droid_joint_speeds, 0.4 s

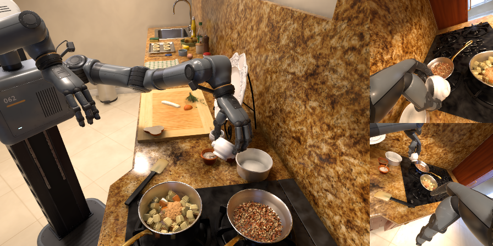R joints 114 56 -69 108 -91 92 -103, 438 20 304, 0 0 -100, 100 0 0, 96, tips 17 -13 122, 29 106 124, 6 107 125, -18 107 121. L joints 75 39 -29 48 64 -75 9, 790 249 205, -4 -22 -98, -99 17 0, 56, tips 16 -11 124, 27 -84 125, 6 -83 124, -15 -78 121. Torso joints 654. Camera 1058 -253 640, -54 64 -54, 78 63 -4

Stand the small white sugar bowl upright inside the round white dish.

[0.00, 0.00, 0.00, 0.00, 0.00, 0.00, 0.00, 0.00, 0.000, 0.000, 0.000, 0.000, 0.000, 0.000, 0.000, 0.000, 0.000, 0.000, 0.000, 0.000, -0.03, 0.07, -0.28, -0.01, -0.38, 0.15, -0.23, 0.57, 0.000, 0.000, 0.000, 0.000, 0.000, 0.000, 0.000, 0.000, 0.000, 0.000, 0.000, 0.000, 0.000]
